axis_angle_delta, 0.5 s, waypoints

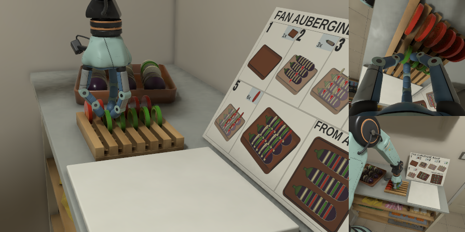R 431 -132 63, 0 0 -100, 100 1 0, 17, tips 0 -16 147, 14 8 147, -14 8 147. Base. Camera 246 -970 346, 34 88 -33, 93 -36 2

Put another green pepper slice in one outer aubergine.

position: 0.0 0.0 0.0; rotation: -0.16 -0.99 0.06 0.1; gripper: 0.8; thumb: 0.0 0.4 -0.1; index: -0.7 -0.4 0.0; middle: 0.4 -0.2 -0.1
